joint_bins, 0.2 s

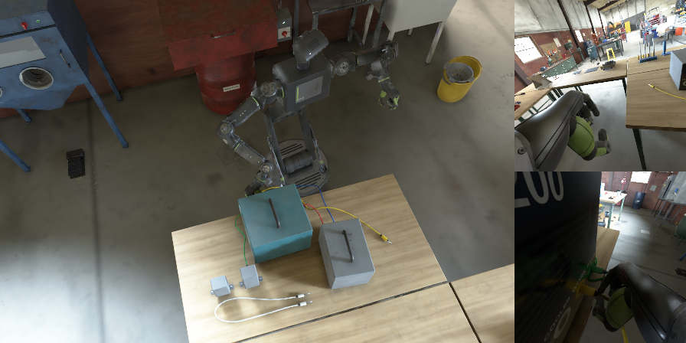R joints 72 74 -100 105 30 -80 158, 463 -513 51, 49 -10 -86, -15 -99 2, 0, tips 17 36 106, 19 54 108, 7 45 65, -10 42 58, -22 41 53. L joints 24 86 7 140 69 -78 75, 401 300 337, 34 -24 -91, -91 -33 -26, 15, tips 17 -26 107, 17 -68 108, 6 -43 75, -10 -40 67, -21 -39 59. Torso joints 474. Base. Camera 1391 -797 2040, -48 17 -86, 42 91 -6

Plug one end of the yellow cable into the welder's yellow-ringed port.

128 128 128 128 128 128 128 41 128 118 131 126 139 130 128 127 129 127 127 131 128 128 129 129 129 127 128 128 129 129 40 128 128 128 128 128 128 128 128 128 128 128 128 128 128 128 128 128 128 128
